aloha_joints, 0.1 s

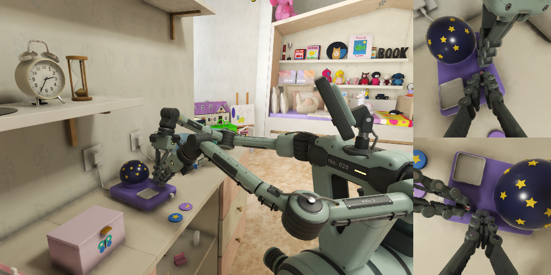R joints 79 58 -52 82 -96 99 -12, 637 -371 780, 28 19 -94, 55 -83 0, 0. L joints 86 -11 -67 63 -111 64 5, 623 -319 792, 32 -63 -71, -90 -43 -3, 7. Torso joints 121. Camera 799 483 1159, -38 -89 -25, -92 39 0
[1.493, -0.184, -1.177, 1.100, -1.932, 1.119, 0.093, 0.06, 1.381, 1.005, -0.902, 1.433, -1.677, 1.719, -0.212, 0.00, 0.121]

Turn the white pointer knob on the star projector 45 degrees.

[1.491, -0.194, -1.154, 1.033, -1.843, 1.119, -0.139, 0.00, 1.371, 1.004, -0.908, 1.428, -1.677, 1.716, -0.215, 0.00, 0.121]
